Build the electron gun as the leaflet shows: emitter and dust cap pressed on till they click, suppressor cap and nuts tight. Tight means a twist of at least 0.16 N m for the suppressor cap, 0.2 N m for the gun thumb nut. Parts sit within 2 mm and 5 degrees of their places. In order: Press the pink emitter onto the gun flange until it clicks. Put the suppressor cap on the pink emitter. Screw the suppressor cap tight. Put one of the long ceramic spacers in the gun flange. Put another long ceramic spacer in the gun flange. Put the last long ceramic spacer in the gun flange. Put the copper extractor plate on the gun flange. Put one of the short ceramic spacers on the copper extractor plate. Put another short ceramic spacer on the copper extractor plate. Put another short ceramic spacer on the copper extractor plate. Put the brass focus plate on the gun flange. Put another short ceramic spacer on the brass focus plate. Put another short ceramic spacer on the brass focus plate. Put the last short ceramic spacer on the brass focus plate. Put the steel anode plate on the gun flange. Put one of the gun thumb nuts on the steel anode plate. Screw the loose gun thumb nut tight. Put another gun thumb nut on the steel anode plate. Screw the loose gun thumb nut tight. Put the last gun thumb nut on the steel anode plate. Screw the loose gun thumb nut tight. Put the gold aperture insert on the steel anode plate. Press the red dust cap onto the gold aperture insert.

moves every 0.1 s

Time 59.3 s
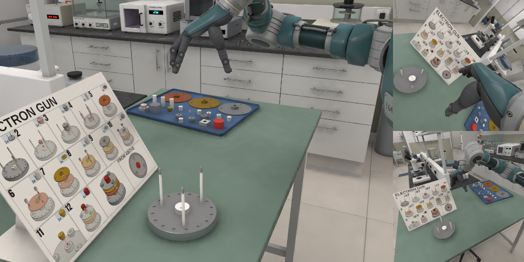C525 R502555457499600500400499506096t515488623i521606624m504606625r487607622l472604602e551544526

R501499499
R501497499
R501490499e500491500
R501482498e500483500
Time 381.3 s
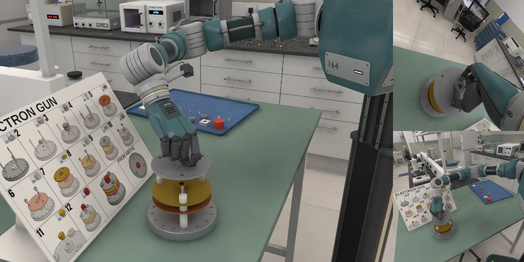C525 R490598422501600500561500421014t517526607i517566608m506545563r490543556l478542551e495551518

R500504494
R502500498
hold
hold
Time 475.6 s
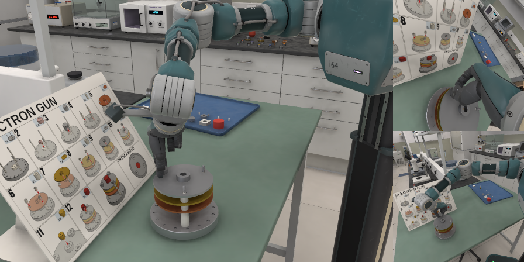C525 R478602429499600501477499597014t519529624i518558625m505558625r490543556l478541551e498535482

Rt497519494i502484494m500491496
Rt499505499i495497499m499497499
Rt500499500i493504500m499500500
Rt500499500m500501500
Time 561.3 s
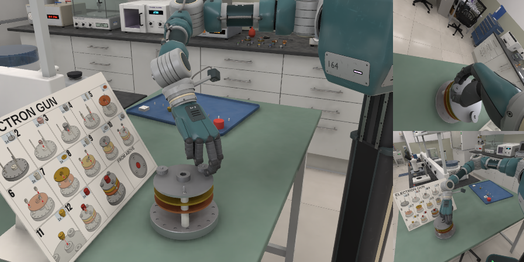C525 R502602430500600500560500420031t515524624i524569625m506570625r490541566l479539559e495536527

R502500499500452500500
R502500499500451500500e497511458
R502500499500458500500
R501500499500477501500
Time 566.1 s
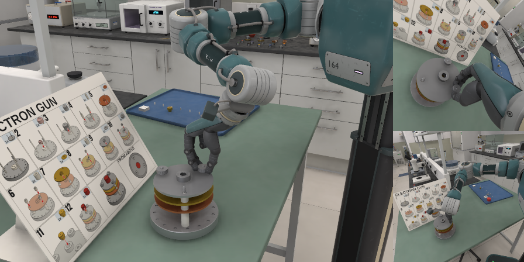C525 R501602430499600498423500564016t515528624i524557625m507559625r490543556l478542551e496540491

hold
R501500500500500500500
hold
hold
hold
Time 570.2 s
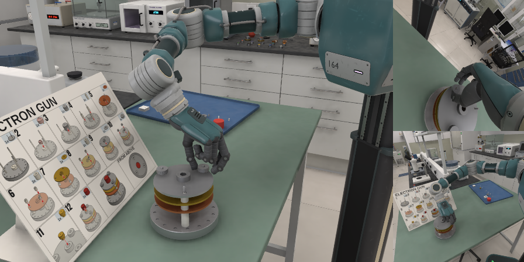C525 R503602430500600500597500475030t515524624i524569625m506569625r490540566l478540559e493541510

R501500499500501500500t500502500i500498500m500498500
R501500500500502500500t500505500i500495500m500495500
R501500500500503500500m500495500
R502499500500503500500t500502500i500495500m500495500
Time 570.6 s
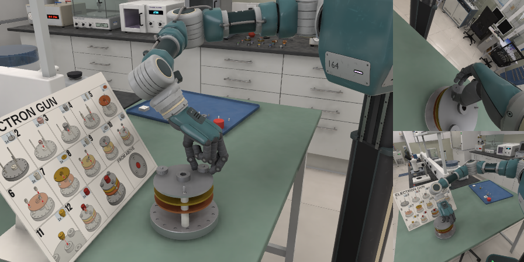C525 R502602430500600500596500472024t514527625i524565625m506565625r490540566l478540559e493541511

R502499499500503500500t501499500i500495500m500495500
R502500499500505500500i500495500m500495500
R502500500500510500500i500495500m500495500
R502499500500518500500i500494500m500495500e500496516
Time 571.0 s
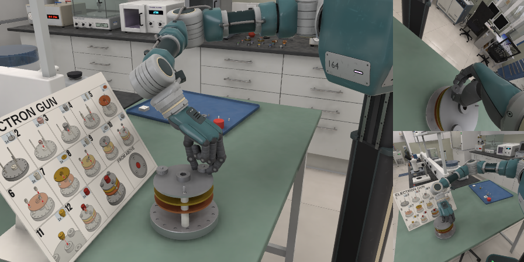C525 R503602430501600500593499464020t515525625i524560626m506560625r490540566l478540559e493541513

R501499500500531501500i499500500m500495500
R500499500500542501500t501507499i499498499m500498499
R500500501500547500500t502515497i499496498m499496497r500500498l501500498e504485535
R501499500500547499500t502520495i499492497m499492495r500500497
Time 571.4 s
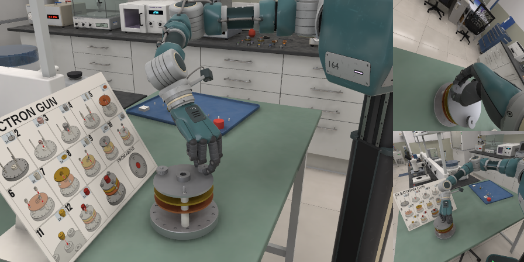C525 R503602430500600501559501419018t515527624i524559625m507561626r490540566l479540559e494537526

R501499499499540500500i499492497m499489494l501500497e504472517
R502499499499531500500t502517495i498491497m499487494r500500497
R502498500500527500500r500500497l500500498
R502499500500527500500l500500498e501478498
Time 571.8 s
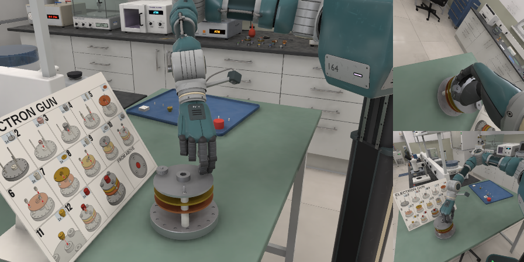C525 R502602430500600500510500401016t514529624i524558625m506560626r490540562l479540556e496526530

R503499500500527500500r500500497l500500498
R503499500501527500500
R503499501501528500500r500501497l500501498e499510497
R503499501501535500500
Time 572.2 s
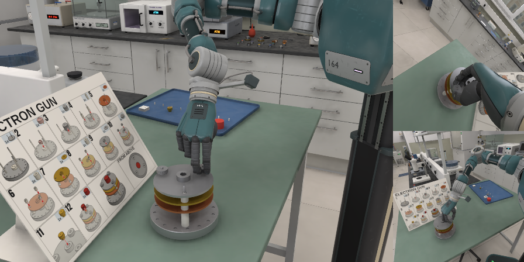C525 R502602429501600500469500405016t514529624i523558625m505561626r490540559l479540554e495525529

R503499501501543500500
R503500501501548500500t503515496m500486494r500501498l500501498e495514469
R504500500501550500500
R504500500501550500500
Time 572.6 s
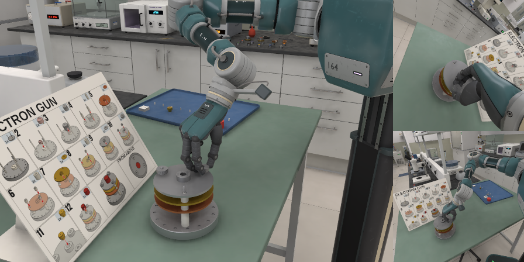C525 R502602429501600499416500446016t514530624i524559626m505562626r490541557l478541551e493531518

R504500501501549500500i498490497r499502499e500510452
R505500501502549499500e502510454
R505500500502550499500e504505454
R506500500502550499500
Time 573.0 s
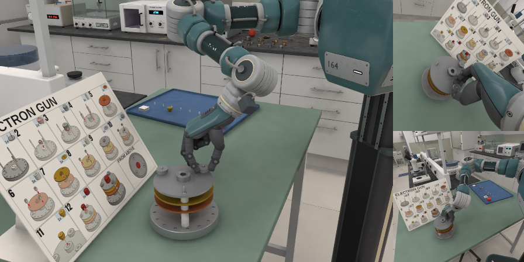C525 R501602430500600498402500518016t515530624i524560626m506562626r490543556l478542551e494534499

R506500500502549499500
R506499500502534498500t500514496i498488496m500485493
R506499500502514499500
R506500500501503499500
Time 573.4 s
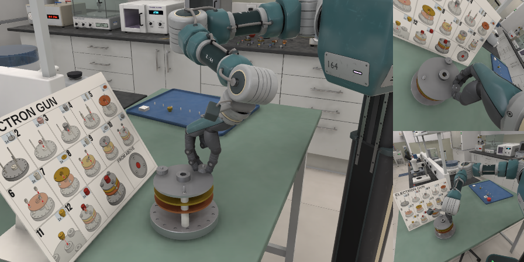C525 R501602430499600499422500563016t515530624i524559626m507562626r490543556l478542551e496540490

hold
R502499500500500500500
hold
Ri498491496
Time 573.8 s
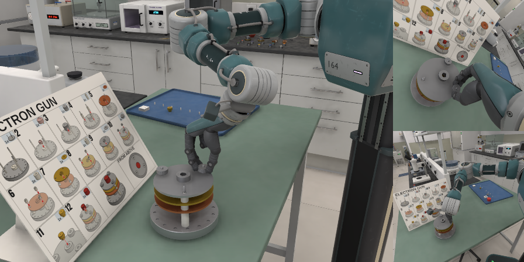C525 R501602430498600499423499563016t515529625i524558626m507561626r490543556l478542551e496540490

hold
hold
R501499500500500500500
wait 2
R502499499
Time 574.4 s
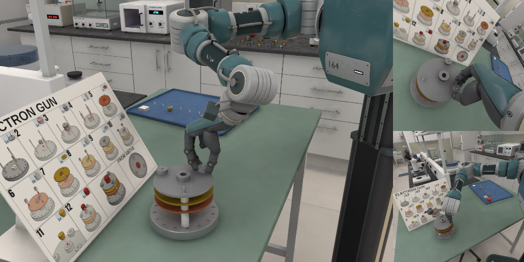C525 R501602430498600499423499563016t514528625i524558625m507560626r490543556l478542551e496540491

R501500500500500500500
hold
Rt501517495i499493498
hold
R502499499t501513497i499495499m499491496
R506498499501498499500t500504499i499499499m500497499e501495496
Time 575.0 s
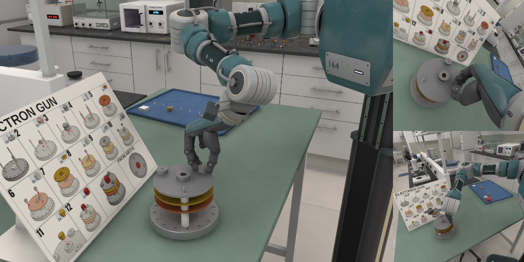C525 R501602430498600499423500563016t514528625i524557625m506560626r490543556l478542551e496540491

R508498498501497498500t500499500i500501500m500501500e501491495
R508498498501497498500t500498500i500501499
R507497499500497499500t499497500i499500499m500500499
R505498499500496500500t500496500i499499499m500500499
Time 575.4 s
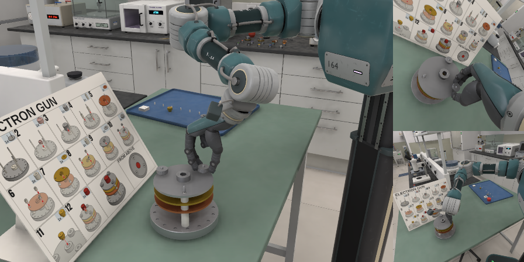C525 R502601430500600500420500560023t514527625i525563626m507565627r490543556l478542551e496537490

R504499500500494500500t500494500i499504499m500505498r500499502l500499501
R503499500500489500500t500497500i499505499m499505498r500498504l500499503
R502499500500481500500t501500500i499505499m499505498r500499503
R501500499500465500500i499504499m499502500r500499506l501499505
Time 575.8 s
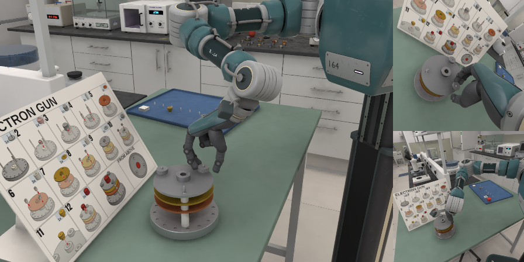C525 R503601430501600500411501545032t514523625i524569625m506570625r490541559l478540553e495536493

R501500499499452501500i499502500m500500501e494482533
R501500500499447501500t500501500i500500501r500500504
R501499500499446501500i501498501m500499500r500500502l500500502
R501499500499446501500i501498500r500500502l500500502e500490551
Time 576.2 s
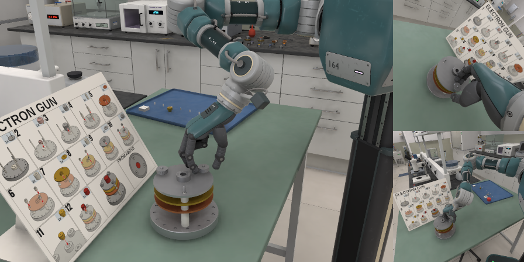C525 R503602430500600500404500471031t515524625i523570626m506570626r490541564l478540557e493530510

R502500500499446500500
R502499500499447500500r500500502e506488542
R501499500499450500500r500499501l501500501
R501499499499460500500
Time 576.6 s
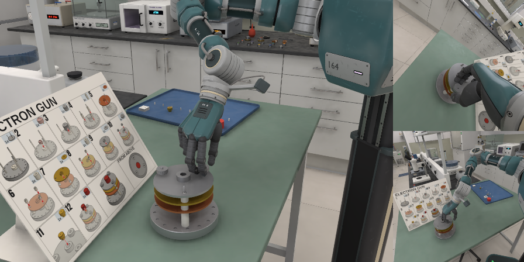C525 R503602430500600501453501412030t515524625i524569625m506570625r490541566l478540559e495524527

R500499498498470500500e503485508
R501500499498474500500
R501500499499475500500
R500500499500476501500e500498499
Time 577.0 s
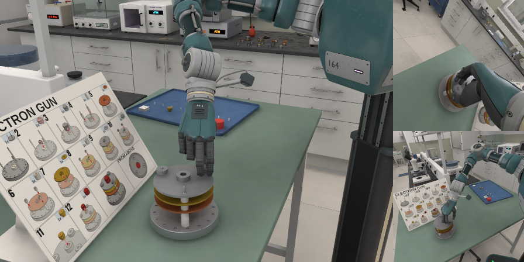C525 R503602430501600500494500400030t515524625i524569625m506570625r490540566l479540559e496517527

R499499499500476501500e498519506
R501501501500475500500e497534510
R501501501499475500500e497539506
R502500500499478500500e498534502
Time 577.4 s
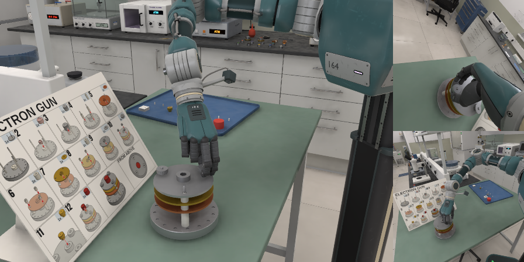C525 R503602430500600500531500405030t515524625i524569625m506570625r490540566l479540559e495529529

R502500499500488500500
hold
hold
hold
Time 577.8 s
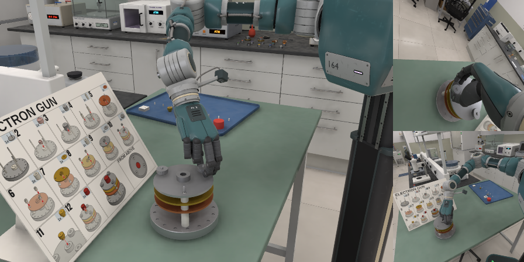C525 R503602430501600500541500409031t515524625i524569625m506570625r490540566l479540559e495533529

Rt500504500i500497500m500496500
R501500500t500506500i500496500m500495500
Ri500496500
Rt500500499i500495500m500495500
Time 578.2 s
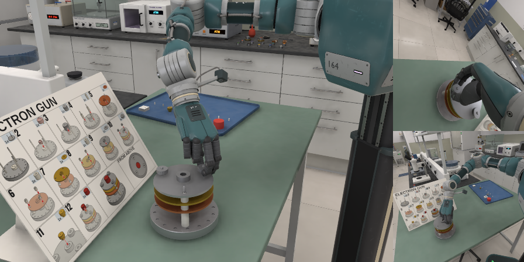C525 R503602430501600500541500409023t515527625i524565625m506565625r490540566l479540559e495533529

Rt500499499i500496500m500495500
Ri500495500m500495500
Ri500495500m500495500
Ri500495500m501500500
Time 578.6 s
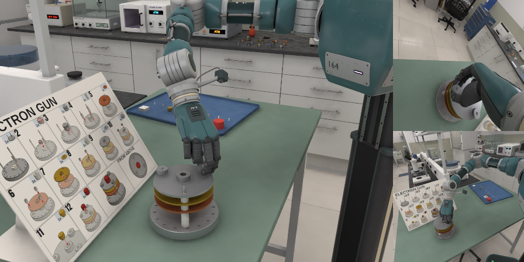C525 R503602429501600500541500409020t515525624i524559626m506560626r490540566l479540559e495533529

Ri500495500
Rt500503500i499499500m500497499
Rt501515497i498494498m499491497r500501498l500500499
Rt502523493i498490495m499487494r500500497l500500497
Rm499489495
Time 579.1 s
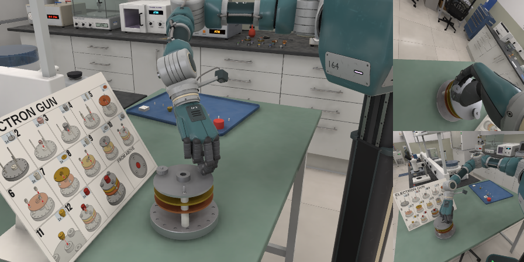C525 R503602430501600500541500409016t515527624i524558625m506560625r490540564l479540558e495533529

Rt502523493i498489496m499487495r500500497
Rr500500497l501501498
Rl501501498
Rr500500497l501501498
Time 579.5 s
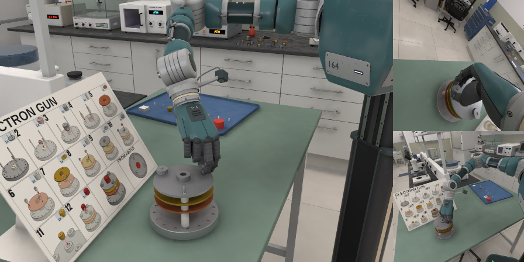C525 R503602430501600500541500409016t516528624i524557625m505559626r490540561l479540555e495533529

R501500499500503500500l500500498
R501500499500514500500t501524492i498489496m500486493r500501497l500500498e501487502
R501500499500524501500t502527490i497488495m500485492l500500498
R501500500501527500500t502530488i497487494m500483491r500501498l500501498
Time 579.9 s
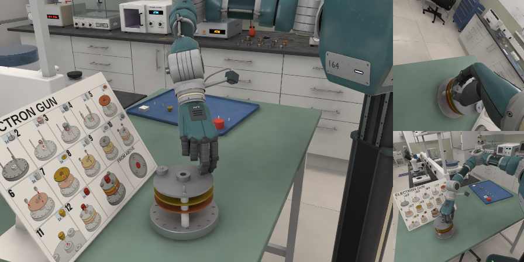C525 R503603430500600500518500402014t515529624i524555625m505559626r490541558l479541553e495527530

R501499500500523500500r500501498e502488502
R500499500500513500500t502529489i498487495m501481491
R500499500500505500500i498488496r500501499l500501499
hold
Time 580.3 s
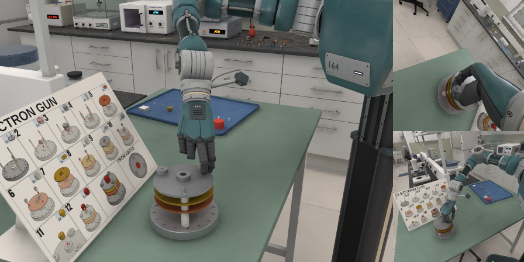C525 R503602429500600500500500400014t516529624i525554625m511560626r490542556l478542551e496524530

hold
R503500501501512500500e500512504
R503501501501525500500e499525509
R502500501501530500500t504530488i496490495m494479489r499501500e499535505
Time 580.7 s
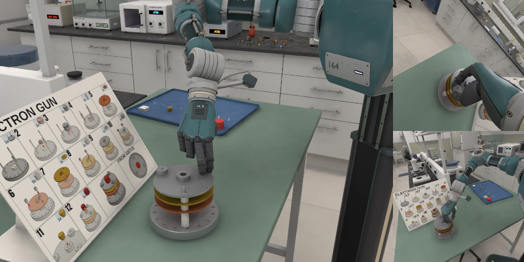C525 R503602429500600500477500403013t512530624i525553625m511562627r490542556l478542551e496529532

R501500501500525500500
R500500501500514500500t509529489i497491496m494477488e501516501
Rt511529489i497491496m493476487
hold
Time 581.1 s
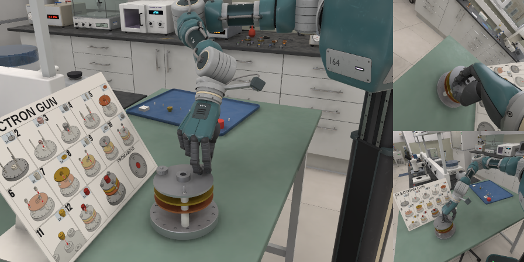C525 R503602429500600499460499408012t514530624i524553625m507562627r490543556l478542551e496537532

hold
R501500500500500500500
hold
hold
hold
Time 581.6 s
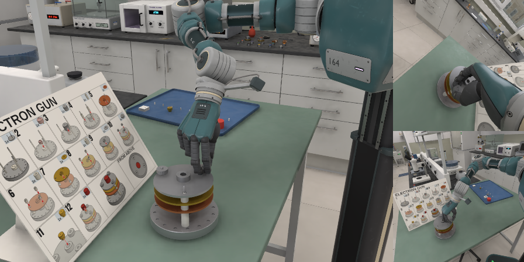C525 R503602429500600498460499408013t515530624i524554625m508561627r490543556l478542551e496538532

Rt504519494i498493498m497484493
Rt501505499i500498500m499496499
Rt500499500i500501500m500501500
Rt500499500i500502500m501501500
Rt500498499i500502499m501501499
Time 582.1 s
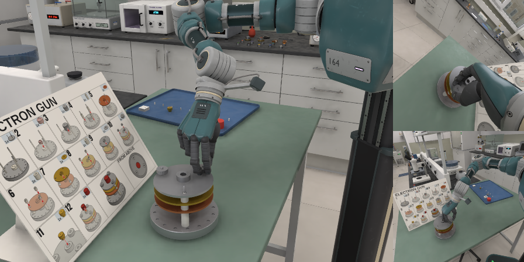C525 R503602429500600498460499408017t515528624i524556625m508564627r490543556l478542551e496537532

Rt500498499i500502499m501502499
Rt500494500i500509500m500507499r500499502l500499501
Rt500493501i501515500m499509499r500499504l501498505
Rt500496501i499514500m498506499l500498503
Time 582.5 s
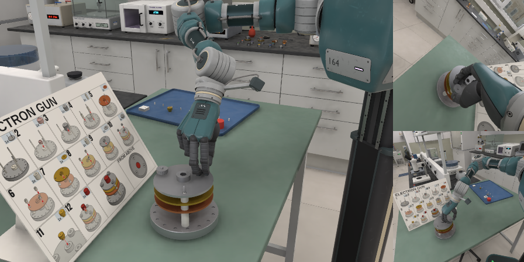C525 R503602429500600499460499408029t515523624i525565625m508570626r490542558l478541552e496538532

Rt500500501i499506500m498501499r500499506l501498505
Rl500500503
Rr500499505
Rl500500502
